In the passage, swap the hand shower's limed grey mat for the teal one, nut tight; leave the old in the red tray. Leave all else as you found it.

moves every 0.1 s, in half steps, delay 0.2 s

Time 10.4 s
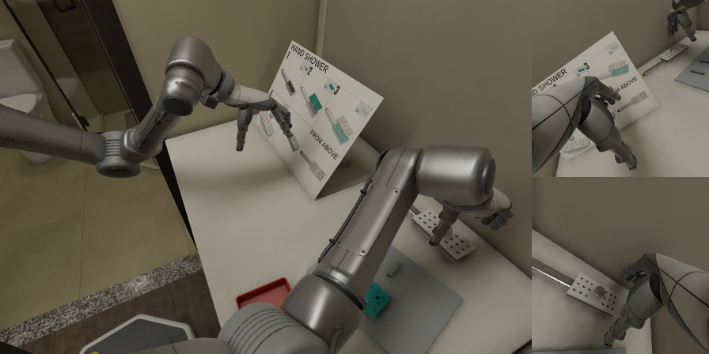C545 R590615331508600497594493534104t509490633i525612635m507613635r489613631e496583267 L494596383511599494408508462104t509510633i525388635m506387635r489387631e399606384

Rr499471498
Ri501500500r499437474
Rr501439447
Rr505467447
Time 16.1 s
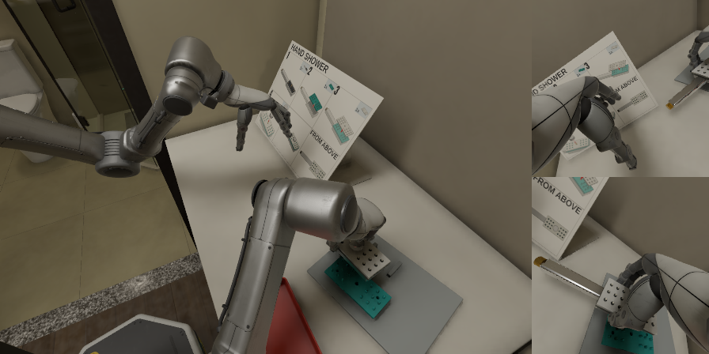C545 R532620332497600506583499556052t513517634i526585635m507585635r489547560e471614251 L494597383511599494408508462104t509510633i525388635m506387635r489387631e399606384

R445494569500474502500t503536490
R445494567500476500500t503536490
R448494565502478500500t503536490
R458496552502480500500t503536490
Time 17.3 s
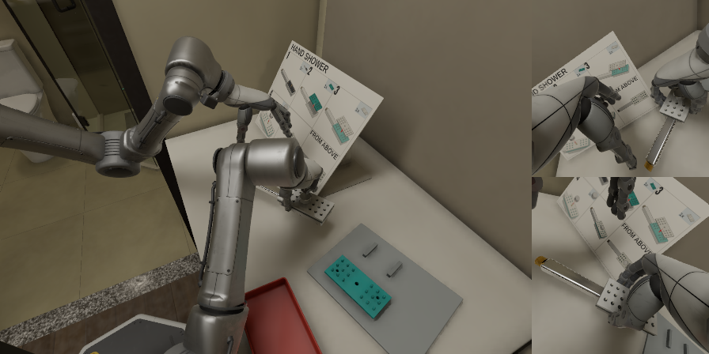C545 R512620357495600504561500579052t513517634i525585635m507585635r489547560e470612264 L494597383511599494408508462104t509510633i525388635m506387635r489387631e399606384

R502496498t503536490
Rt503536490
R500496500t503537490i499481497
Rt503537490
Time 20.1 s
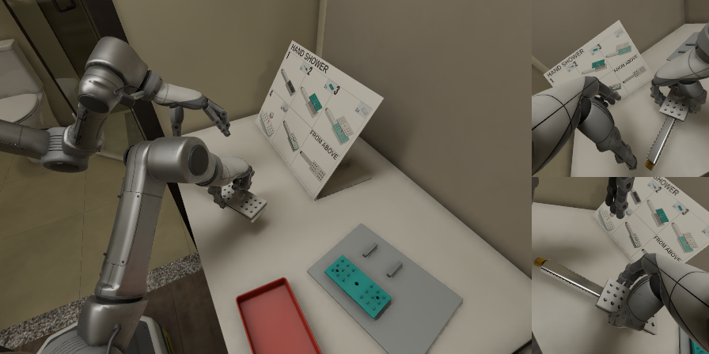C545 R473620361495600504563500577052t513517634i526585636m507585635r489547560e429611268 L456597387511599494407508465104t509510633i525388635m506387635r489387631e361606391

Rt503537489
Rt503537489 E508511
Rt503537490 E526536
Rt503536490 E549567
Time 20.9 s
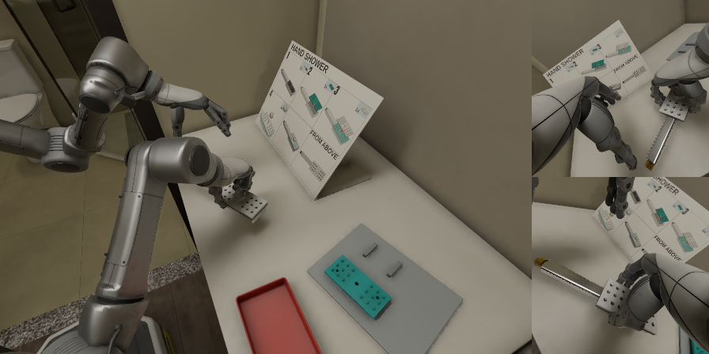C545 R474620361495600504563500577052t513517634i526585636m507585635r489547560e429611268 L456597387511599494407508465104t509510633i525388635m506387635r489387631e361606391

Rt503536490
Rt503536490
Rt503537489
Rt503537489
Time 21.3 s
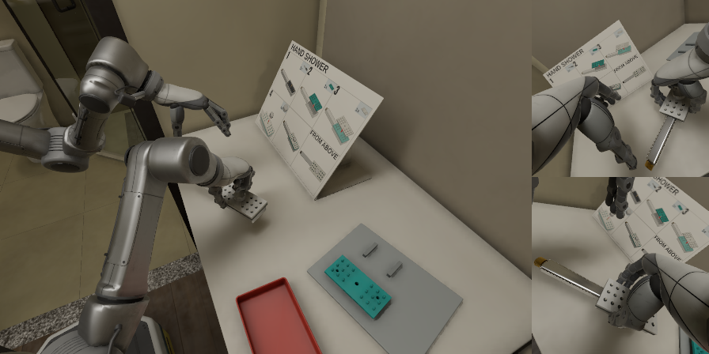C545 R474620361495600504563500577052t513517634i526585636m507585635r489547560e429611268 L456597387511599494407508465104t509510633i525388635m506387635r489387631e361606391

Rt503537490
Rt503536490
Rt503536490
Rt503537489 Lr500509501
Rt503537489 Lr499540495
Rt503537490 Li501500500r500566467
Rt503536490 Lr500555446
Rt503536490 Lr502527452
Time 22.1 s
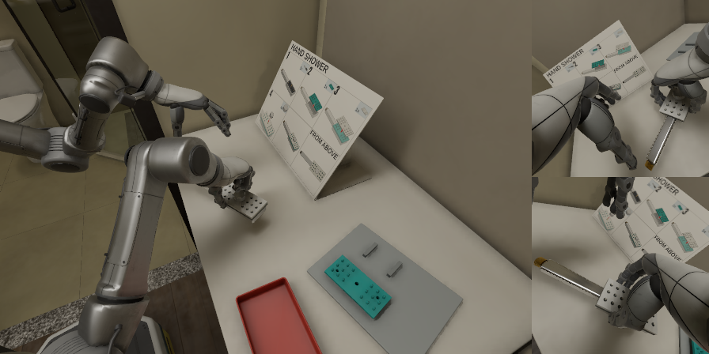C545 R474620361495600504563500577052t513517634i526585636m507585635r489547560e429611268 L456597387511599494407508465104t509510633i525388635m506387635r488415630e361606391

Rt503537490 Lr501505475
Rt503537490 Lr501502492
Rt503537490 Lr500499495
R498502499t503537490e507498495 Lr500499496
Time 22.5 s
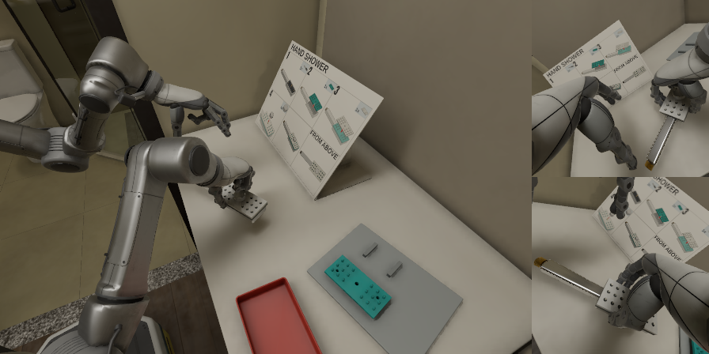C545 R474620361495600504563500577052t513517634i526585636m507585635r489547560e429611268 L456597387511599494407508465104t509510633i526388635m506387635r489457576e361606391

R498516499t503537490e507498486
R499528497t503537490e500504487
R498534499t503537490e499504484
R496532498t503537490e502502483
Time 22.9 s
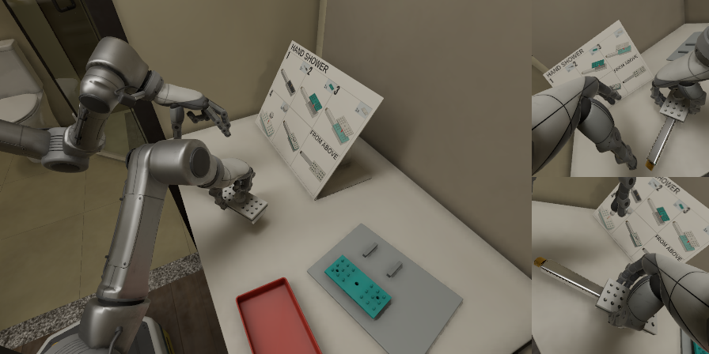C545 R474625361495600504563500577052t513517634i526585636m507585635r489547560e429612266 L456597387511599494407508465104t509510633i526388635m506387635r489457571e361606391

R496526498t503537490e499502488
R499520497t503537490
R498514499t503537490
R498506499t503537490
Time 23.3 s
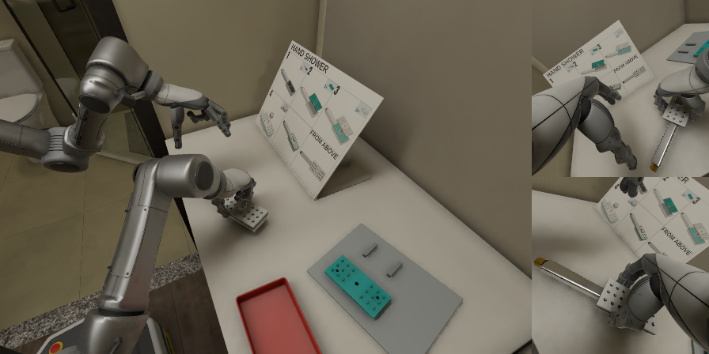C545 R473631361495600504563500577052t513517634i526585636m507585635r489547560e428613263 L456597387511599494407508465104t509510633i526388635m506387635r489457571e361606391

R498500499t503536489
Rt503537489
Rt503537490
Rt503537490
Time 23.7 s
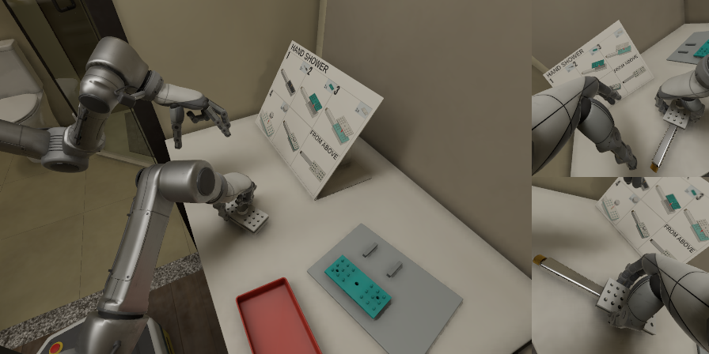C545 R474633361495600504563500577052t513517634i526585636m507585635r489547560e428613263 L456597387511599494407508465104t509510633i526388635m506387635r489457571e361606391

Rt503531493i499484497m499485497 L498500499t500497501i500501500m500501500
Rt502527494i499486497m499487497 L497504496500502500500t500498501i500502501m500502500
R498500499t501514498i499493499m500493499 L496508496502506501500t501495500i500504500m500503500
Rt500501500i499500500m500499500 L496512494502506501500t501496500i500505500m500505500
Rt500499500i500501500m500501500 L496516494502508501500t501496500i500505500m500505500
Ri500501500 L495518493501508503500t501495500i500505500m500505500
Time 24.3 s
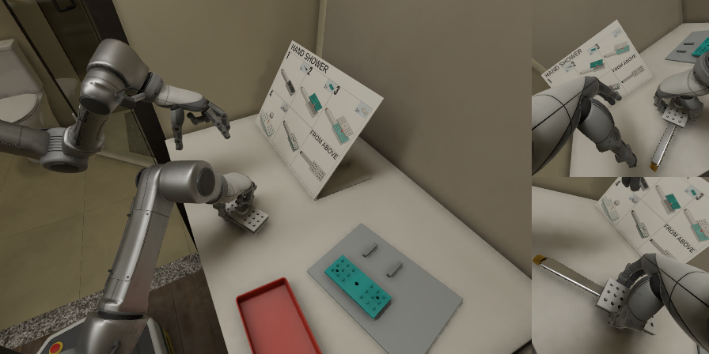C545 R474633361495600504563500577053t513516634i526585635m507586635r489547560e428613263 L456598386510599494406508468099t509506634i526392636m506390635r489457571e360607391

Rt500499500i500501500m500501500 L495518493501508503500t501495500i500505500m500505500
Ri500502500m500502500 L496518491504510502500t501495500i500505500m500505500
Rt499494499i500506500m500507499r500499503 L495518493504510502500t501495500i500505500m500507500
Rt499492500i500509500m500509500r500497506 L495518493501508503500t501495500i500505500
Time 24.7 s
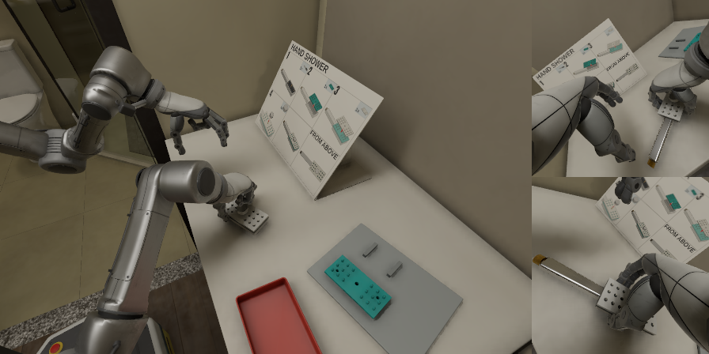C545 R474633361495600504563500577057t513514634i526587635m507587636r489547560e428613263 L455602385508600495404507474086t510500634i526398635m506396635r489457571e358608391

Rt499497500i500504500m500504500r500497507 L495518493501508503500t501493500i500507500m500507500
Rt500497500i500504500m500504500r500498507 L496518491502508501500m500508500
Rt500497500i499504500m500504500 L496518491502508501500t501493500i500507500m500510500
Ri499503500m500503500r500500503 L495518493501508503500t501492500i500505500m500510500
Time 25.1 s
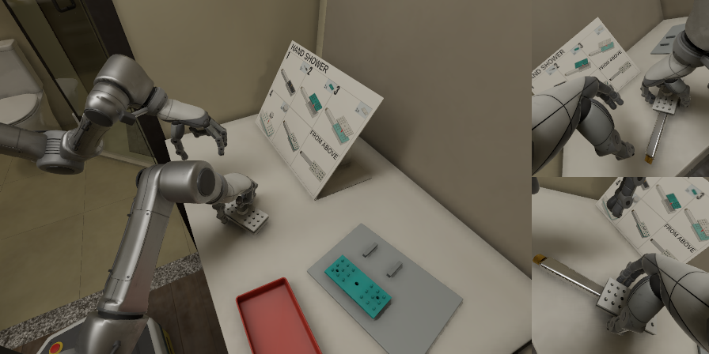C545 R474633361495600504563500577070t512508634i526594635m507595635r489544567e428613263 L454607383506600496402505480072t512493634i526406635m506404635r489457571e355609391

R498488499 L496516494501510503500t502490500i500507500m500511500
R498470499i500499500m500498500r500500501 L496516494502510501500t502490500i500508500m500505500
R500456496 L495518493502508501500t502490500i500510500m501505500
R502450492m500499500 L495518493502508501500t501492500i500511500m501505500
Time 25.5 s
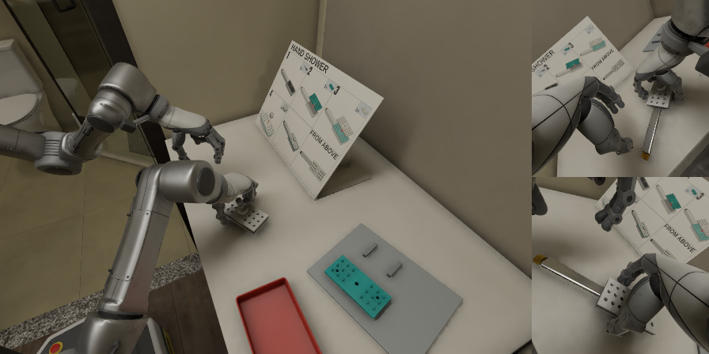C545 R474631361495600504563500577076t511505634i525597635m507598635r489543571e429613263 L454611382504600497401504487051t513483634i526413635m506418635r489457571e354610392

R506458488500506500500t501504500i500497500m500497500 L496518491502508501500t501491500i500511500m500508500
R509472487498514499500t500502500i500499500m500499500 L496518491503508504500t501493500i500505500m500505500
R512486486497520496500t500507500i500497500m500497500r500500499 L495518493503510504500t501492500i500505500m500506500
R514492482497522496500t500502500r500500501 L495516493502510501500t501496500i500505500m500505500
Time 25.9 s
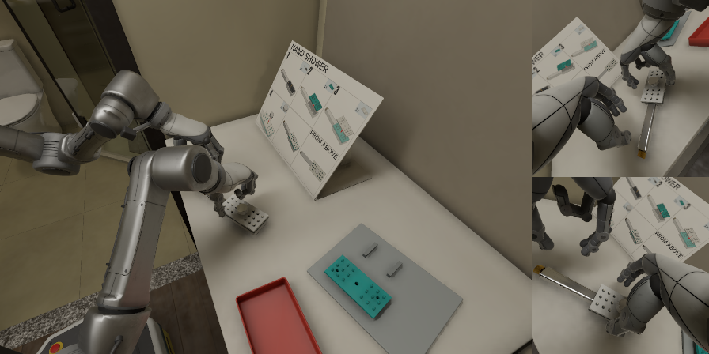C545 R475622358495600504567500574072t511507634i525595635m507595635r489543571e431611264 L453616380502600499400502494028t515471634i526427635m507425635r489457571e352610392

R516494477495522497500t501505500i500494500m500494500 L495516493502508501500t501497500i500508500m500508500
R517494475495524497500t501504500i500492500m500492500r500500501 L497516492501508503500t500498500
R517494475497524496500t501507500i500490500m500490500 L496514494501506503500t500497501i500506500m500505500
R515496479497520496500t501509500i500495500m500495500 L496508496500504500500i500506500m500505500
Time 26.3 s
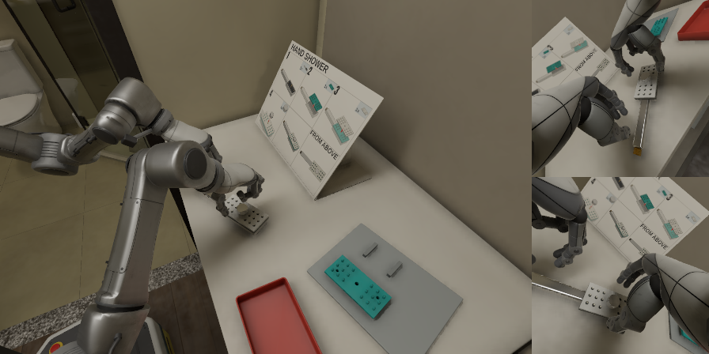C545 R479621355498600502578500563064t512511634i525591635m507591635r489543572e430611265 L452620379501600500400501500018t516467634i526433636m507432635r489457571e351611392

R514496482496516498500t501509500i500495500m500495500 L497502496t501496500m500505500
R509496487496512498500t500503500i500495500m500495500 Lt501494500m500505500
R505498491t500503500m500495500 Lt501494498i499503499m500502499
R502498496499502497500i500499500m500499500r500500499 Lt500499500i500500499m500501500
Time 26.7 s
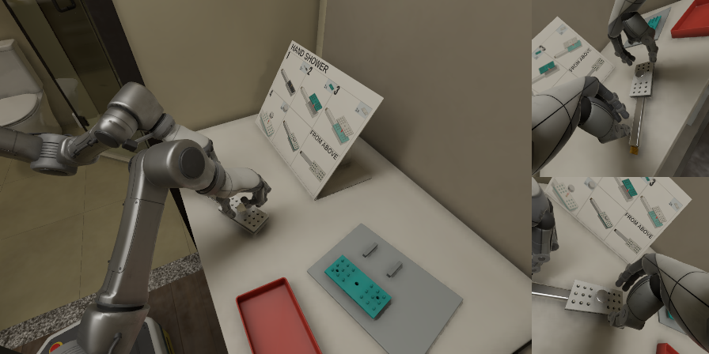C545 R482620350500600501586500551044t514521634i525581636m507582635r489543572e430611266 L452622379500600500400500503006t516462635i526440636m507439635r489457571e350611392

R498498499t500508499i500497499m500497499r500500498 Lt500499500i500501500m500501500
Rt500501500i500499500m500499500r500500499 Li501499501
Rt500503500i500497500m500497500
Rt499497500i500501500m500501500r500500501
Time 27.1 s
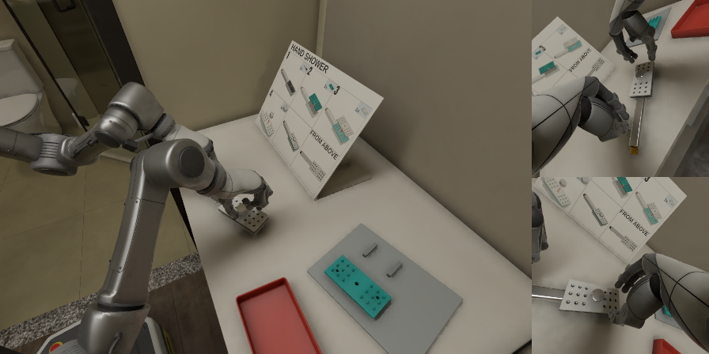C545 R483620350501600500587499550037t514525634i525578635m507578635r489543570e429612266 L452622379500600500400500503003t517459634i526441635m507440635r489457571e350611392

Rt500498500m500501500 Lm500499500
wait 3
R490504515499498502500 L496516498
R480510530e502494519 L493532496502502501500
R479516532500496500500e509492509 L493536496
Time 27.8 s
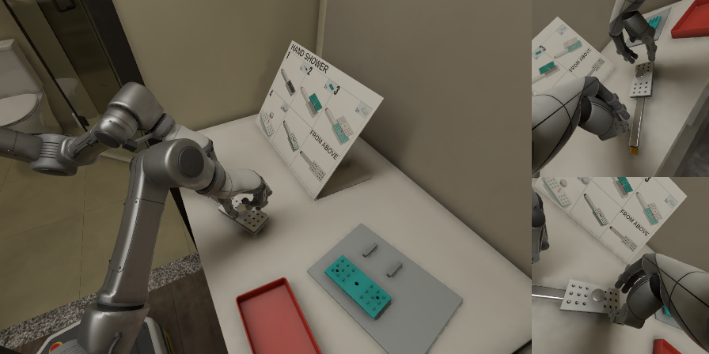C545 R482621350501600500587500550040t514523634i525579635m507579635r489543571e429611267 L452622379500600500400500503002t517459634i526441636m507440635r489457571e349612392

R486522524t500501500m500499500e513490496 L495530497500500500500
R492526512t501504500i500496500m500495500e508496493 L497524496
R496524503t501508500i500493500m500492500 L497520496
R498514499502500501500t502510500i500490500m500490500 L498518499
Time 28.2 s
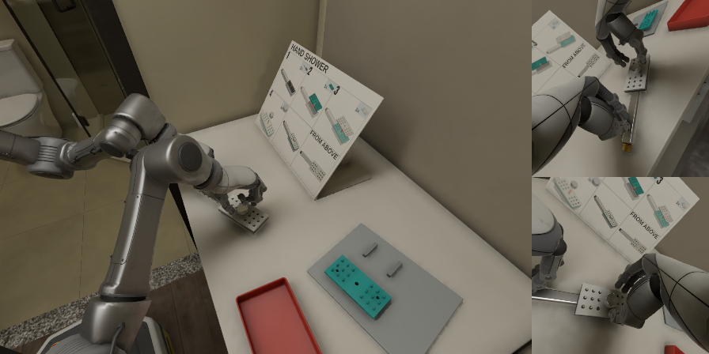C545 R479625357500600499586500552039t514523634i525579635m507578635r489543571e431610267 L451630378500600500400500503002t517459634i526441636m507440635r489457571e346614391

Rt502510500i500489500m500490500 L498516499
R498500499t500501500i500496500m500495500 Li500499500
Ri500501500m500498499
Rt501512496i499495498m500493496r500500499 L498516499
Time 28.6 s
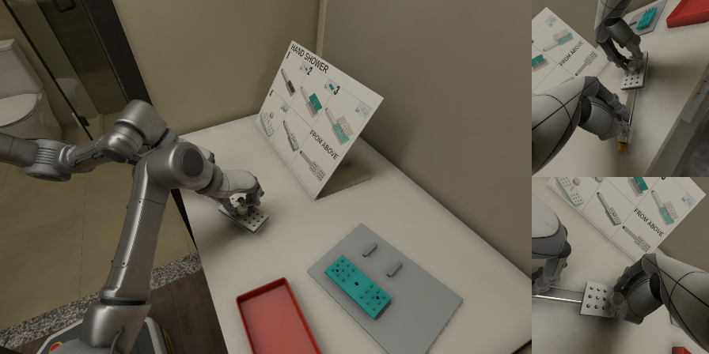C545 R479627357500600500586500552021t515531634i526569636m507569636r489543571e430611266 L451631378501600500400501503002t517459634i526441636m507440635r489457571e346614390

Rt503526491i498489496m499487494r500500497 Li499499500
R498500499500498500500t503526491i498488496
R498498499500484500500t502522493i499490497r500500497
R500498500500468500500t502522493i499489497r500500497 Li500499500
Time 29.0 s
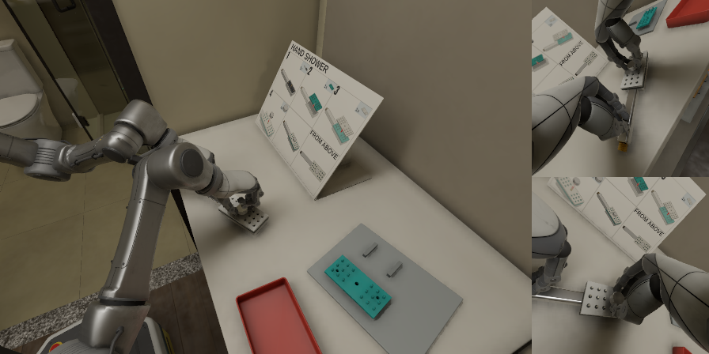C545 R479628357500600500585500552019t516533633i525568635m506568635r489543569e430611266 L451631378500600500400500503002t517458634i525441635m507440635r489457571e346614390

R500498500500448500500t502522493r500500497 Lt500501501
R500498500502430501500t502522493r500500497
R500498500502424501500t502524491i498489496m500487494r500501497 Li501499500
R500498500502422501500t502527490i497487496m500485494r500501497 Li501500500
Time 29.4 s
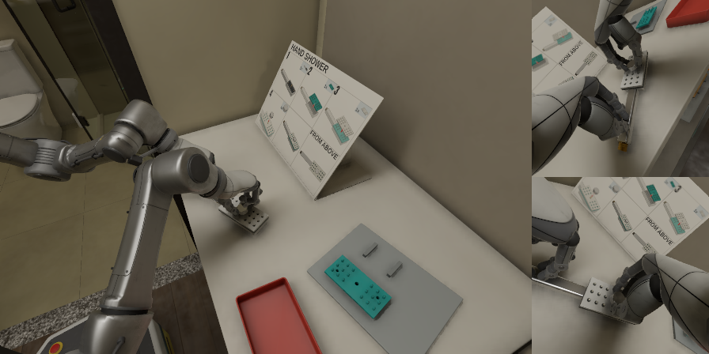C545 R478628357500600499566500575018t516534634i526567635m506568635r489543566e437608259 L451631378500600500400500503002t517458634i525440635m507440635r489457571e346614390

R500498500501422503500t503530488i497486495m500484493r500501497
R500498500501424503500t503531487i497485495m500483493r500501498 Lt500502500
R500498500502440501500t503531487
R499498502504458502500t502524491i498489496m500487495
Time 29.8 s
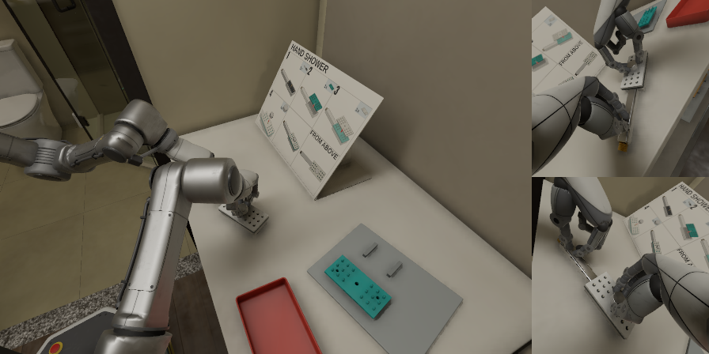C545 R479628356500600499514501599018t516534634i525567635m506568635r489545562e448597253 L451631378500600500400500503002t517458635i526440635m507440635r489457571e346614390

R499498502501478503500t500508498i499496499m500496498
R499498502499490502500t500499500i500501500m500501500
Li499500501
Ri500501500m500501500
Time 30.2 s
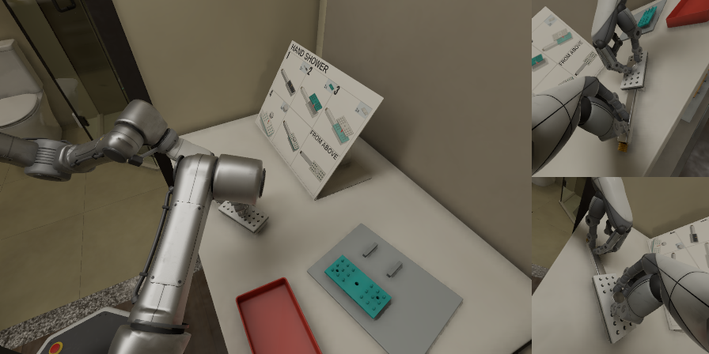C545 R479628356500600500487500599019t516532634i525567635m506568635r489545561e451593253 L451631378500600500400500503003t517459634i526440635m507440635r489457571e346614390

R500496500502510501500t500500499i500501500m500501500
R500494500500526500500t500498500i500503500m500503500
R498496499500544500500t499494500i500507500m500507500r500499503
R497498501500560500500t499492501i500509500m500508500r500499506 Lt500500501i501499500
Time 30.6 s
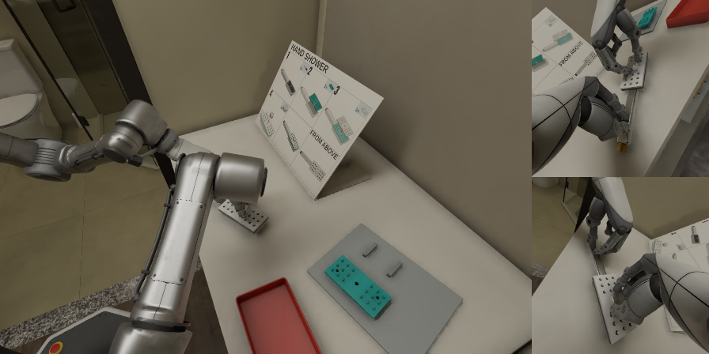C545 R479627356499600500495500600024t515530633i526570635m506571635r489545561e450594253 L451631378500600500400500504003t517460634i525441636m507440635r489457571e346614390

R497500501498578499500t499494500m501506500r500498507 Li501498500
R499500502499590497500i500503500r500499506
R499502502499596497500t500499500r500500504
R497502501498596499500
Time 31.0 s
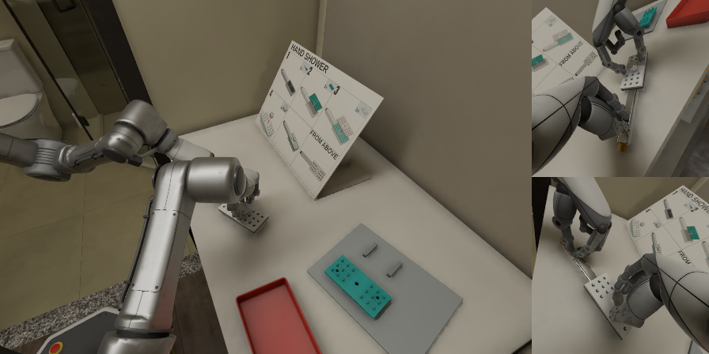C545 R479627356499600500548500588040t514523634i526579635m507579635r489543569e441604255 L451631378500600500400500503002t517458635i526440635m507440635r489457571e346614390

R497500501498596499500
R498500504496594498500t500502500i500498500m500498500r500500501e473504571
R498500504496584498500t501505500i500495500m500495500e508478555 Lt500502500
R500498500497568496500t501508500i500492500m500491500e525466539
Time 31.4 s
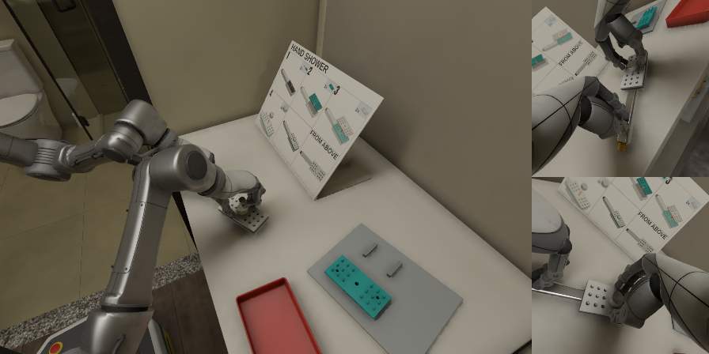C545 R478627357498600501594501534039t514523634i526578635m507578635r489544571e431610269 L451631378500600500400500503002t517458635i526440635m507440635r489457571e346614390

R501498498497540496500t502510500i500490500m500495500
Rt501504500i500495500m500495500 Lt500502500
Rt500503500i500496500m500496500 L497516501
Rt500505499i499496499m500497499
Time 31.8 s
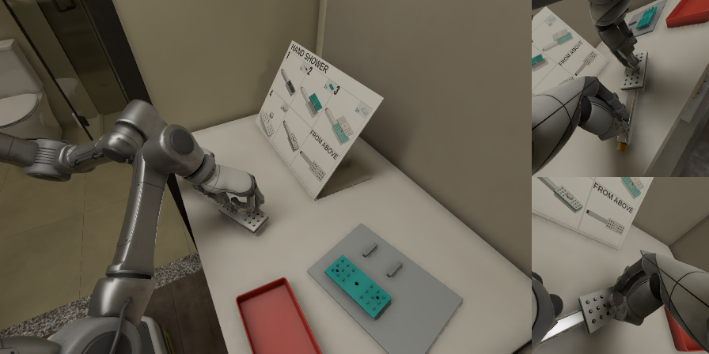C545 R479627357500600501600500502023t515531634i526570636m507571635r489544571e434606274 L451631378500600500400500503002t517459634i526441635m507440635r489457571e346614390

Rt501518495i498490497m499492497r500500497
Rt502524492i498487496m499490495 Lt500496499i499502500m500502499
R500500500t502522492r500500497 Lt501488496i499505498m499506497r500500497
Rt502523492i498485496m500489496r500500497 Lt502480492i498509496m499509495
R502500501t502523491r500500497 Lt501483494m499507497r500500497
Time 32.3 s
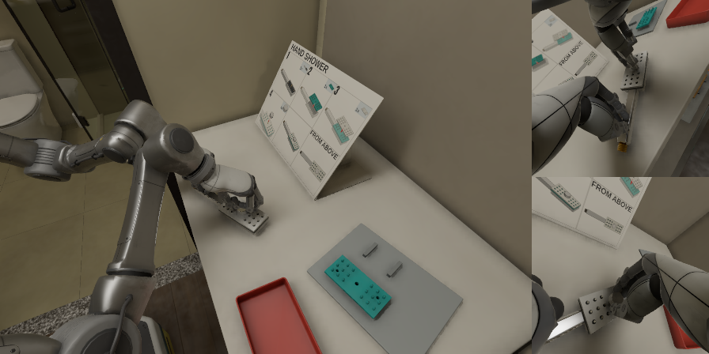C545 R479627357500600500600500502019t516534634i526569636m506568635r489544569e434606274 L451631378500600500400500503002t517459634i525441635m507441635r489457571e346614390

R500500500t502527490i498485495m500488496r500500497 Lt499506503i500497502m501495503r500500502
Rt503529489i497485494r500501497 Lr500500503
Rt503529489m500488495r500501497 Li501496502
R500502500499492502500t501520493i498489496m500492496r500501497 Lt499506501
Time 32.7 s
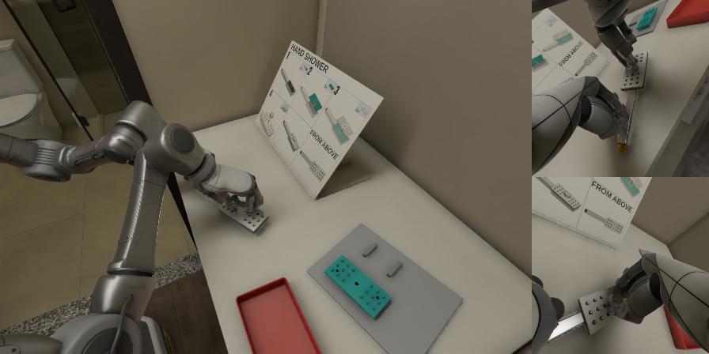C545 R479627357500600500600500502018t516533634i526567636m506567635r489544565e434606274 L451632378501600500400501503000t518453633i525443635m506443634r489457569e346614390

R500500500500474500500t500514496i499492498m500495498r500501497e518494473 Lt499507501i501496501
R500500500500450500500t500513497m500496499 Lt499508501i501495501
R500500500502424501500t500513497i498493498r500501498 Lt499507502
R500500500502408501500t501515496i498492498m500495498 Lt499507502i501494502
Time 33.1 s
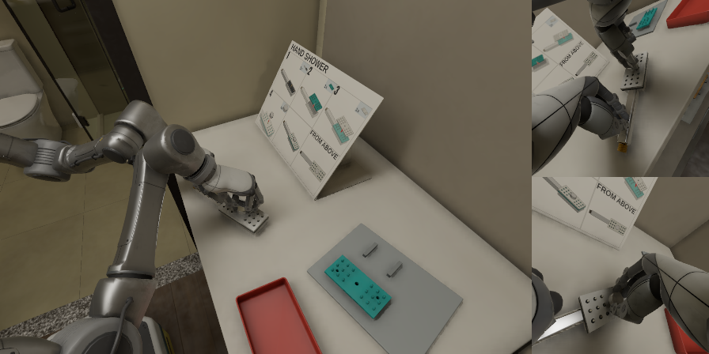C545 R479627357500600500599500516019t516533634i526568636m506568635r489545561e437605269 L451632378501600500400501503000t518456633i525442635m507441635r489457571e346614390

R498502499502404501500t501516495e551466421 Lt498508503
R498502499501404503500t501516495 Lm499498501
R500500500501404503500t500515495i499492497 Lt498509503i501494502
R500500500503404504500t500514496 Lt498510503
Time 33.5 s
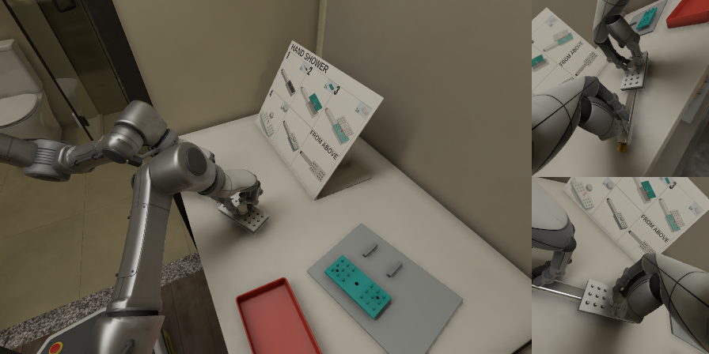C545 R479627357500600499560501580019t516533634i526568636m506568635r489546560e447598253 L451632378501600500400501503000t518455633i525442635m507441635r489457571e346614390

R500500500503404504500t500514496 Lt498511503i502494502
R500500500503404504500t500514496 Lt498512503
R500500500501404503500t500514496e535440533
R499500502501404503500t500514496 Lt498513502m501500500
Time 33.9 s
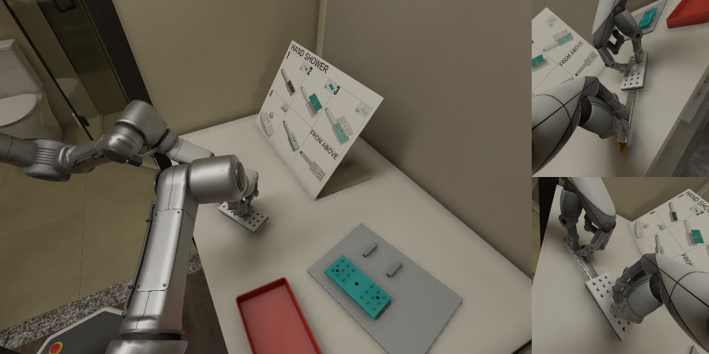C545 R479627356500600499492501600019t516533634i526568635m506568635r489546560e458583249 L451631378501600500400501503000t517456634i526440635m506440636r489457571e346614390

R499500502501404503500t500514496 Lm501501500
R497500501501404503500t500513496 Lt498513502
R497500501499404502500t500514496 Lt498512503
R497500501499414502500t500514496 Li501494502
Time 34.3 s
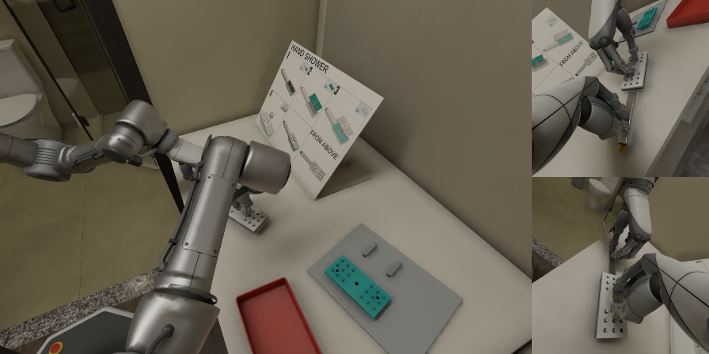C545 R479627356500600500435500576019t516533634i526568635m506568635r489546560e462573263 L451631378501600500400501503002t517458634i526440635m507440635r489457571e346614390

R497498501499436502500t500513496
R497498501498460499500t500507498i499496499m500497499 Lt498512502
R496500500498480499500t500501500i500501500m500499500
Rt500499500m500501500
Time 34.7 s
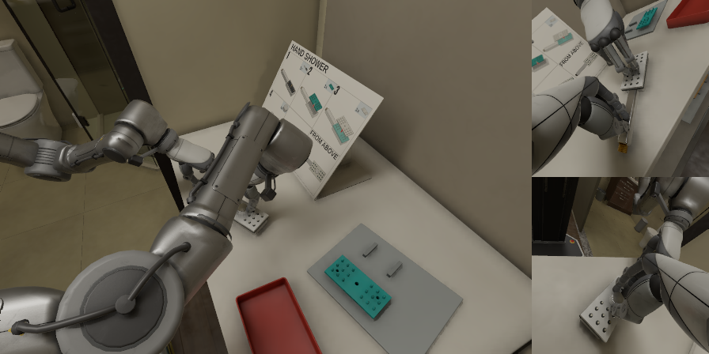C545 R479627357499600501405499530019t516533634i526568635m506568635r489546560e461567279 L451631378501600500400501503002t517458635i526440636m507440636r489457571e346614390

R498500499498498499500i500501500 Li501495501
R498500499498514499500i500501500m500502500
R497500501500544500500t500500499i500502500 Lt498509502i501496501
R500500500500572500500t499496500i500505500m500505500r500500501 Lt498508502
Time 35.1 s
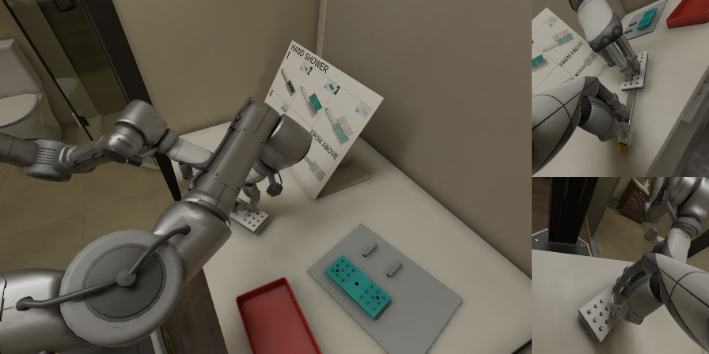C545 R479627357500600500404500529023t515530634i526569635m506570635r489546560e460567279 L451631378501600500400501503005t517461634i526439636m507440636r489457571e346614390

R501500498500590500500t499492500i500509500m500508500r500498505
R499498497502600501500t499492500r500499506e504538394
R498498499502604501500t499496500i499504500r500499506 Lt499508502i500497501
R497500501502604501500i499501500r500499506
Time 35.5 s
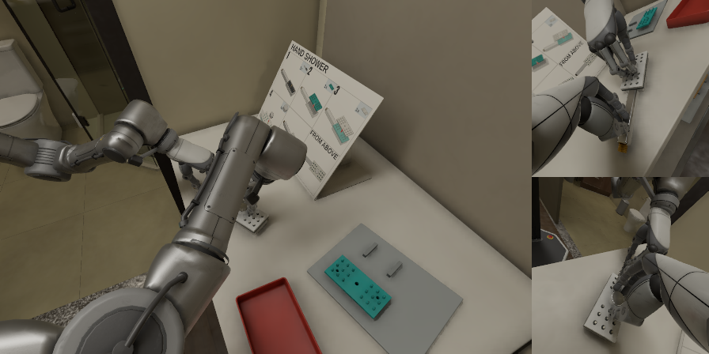C545 R479628357500600499432501574035t514525634i526576635m506576635r489545563e462574259 L451631378500600500400500503005t517460635i526439636m507440636r489457571e346614390

R496500503503604499500m501501500r500499505 Lt499507502
R496500503504602497500r500499504e459570470 Li501498500
R495500502504602497500 Lt499507501
R497500501501604498500 Lt499507501i501499500
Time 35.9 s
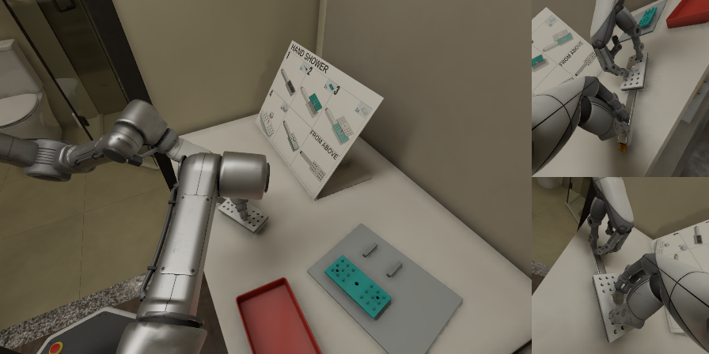C545 R479627356499600499504501600040t514522634i525578635m507579635r489544570e457585247 L451631378500600500400500503004t517460635i525439636m507440636r489457571e346614390

R499500502499604497500
R498500504499604497500 Lt499506501i500501500
R498498504499604497500
R497500501497598496500t500503500i500497500m500496500 Lt499505501
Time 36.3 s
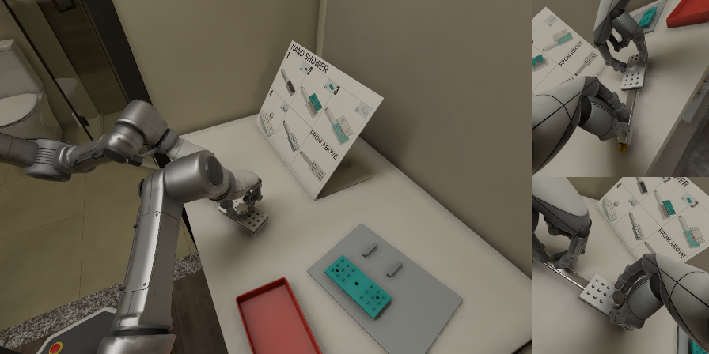C545 R479627356498600500573501569040t514523634i525578635m507579635r489543571e446599256 L451631378500600500400500503005t517461635i526438636m507440636r489457571e346614390

R496500503496584498500t501506500i500493500m500493500 Lt499504501
R496498503496560498500t501509500i500490500m500490500e476502564 Li499501500
R497498501497528496500t501509500i500495500m500495500 Lt499503501
Rt500503500i500495500m500495500 Li499502500
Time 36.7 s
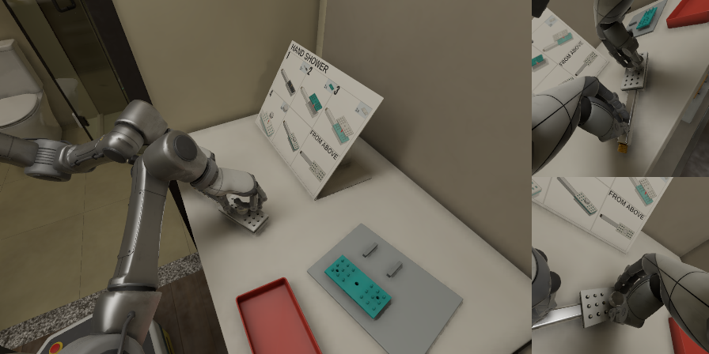C545 R479627357498600501600501509031t515527634i525574635m507574635r489543571e437604272 L451631378500600500400500503005t517461634i526439636m507440636r489457571e346614390

Rt500498500i500499500m500499500 Lt500502501
R500500500t500503499i500496499m499497499r500500499 Li500502500
R500500500499490502500t501510497i499495498m499495497r500500497 Lt500501501
R500500500499474502500t501514496i499493498m499493497
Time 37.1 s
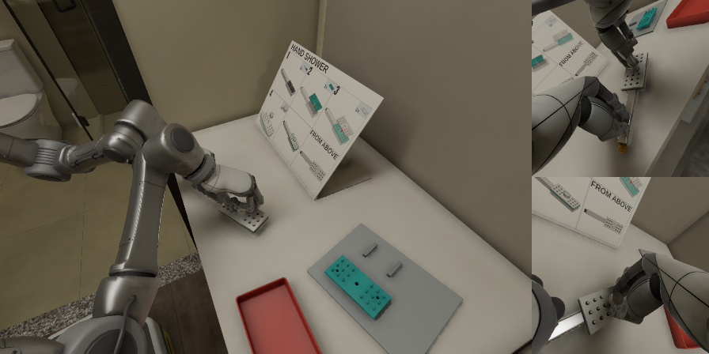C545 R479627357500600500600500502023t515530634i526569636m507570636r489543571e437604273 L451631378501600500400501503005t517461635i525439636m507440636r489457571e346614390

R500500500500450500500t501512497m500494498r500500497 Li500502499
R500500500500424500500t500512497i499493498m500494498r500500497 Lt500501500
R501500498502408501500t500512497r500500497e547472416
R501500498502404501500t500512497r500500497 Li500499500
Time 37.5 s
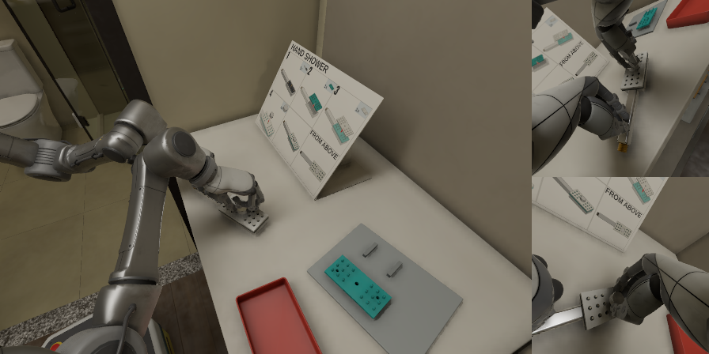C545 R479627357500600499596500529020t516532633i526568635m506568635r489543568e441602264 L451631378500600500400500503002t517459635i526441635m507440636r489457571e346614390

R501498498502404501500t500512497r500501497
R500498500504404502500t500512497r500501497
R500498500503404504500t500512497r500501497 Lm500499500
R500500500503404504500t500512497r500501498
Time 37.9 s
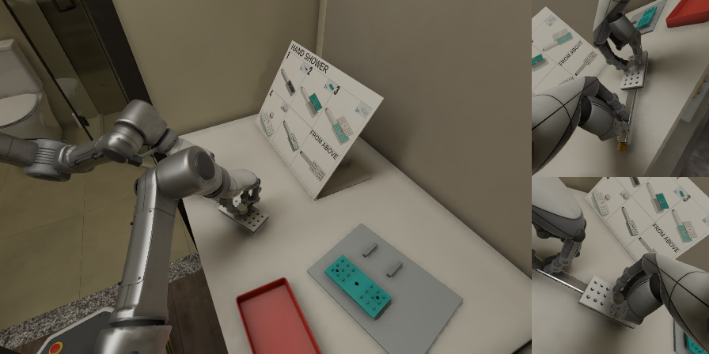C545 R479627357501600499545501589020t516532634i526568635m506568635r489544563e452592249 L451631378500600500400500503002t517459634i525441635m507441635r489457571e346614390

R500500500501404503500t500512497 Lt500501501
R500498500501404503500t500512496r500501499 Li500499501
R500498500501404503500t500512496r500502499e522452558
R500498500501404503500t500512497 Li500499500
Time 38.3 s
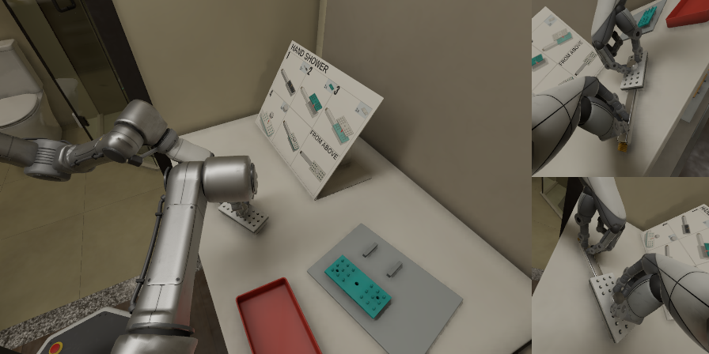C545 R479628356501600499483501599019t516532634i526568635m506568635r489545561e462577250 L451631378500600500400500503002t517459635i525441635m507440635r489457571e346614390

R499498502501404503500t499511497
R499498502499404502500t499511497
R499498502499416502500t499512497 Lt500501500
R499498502499436502500t499512497
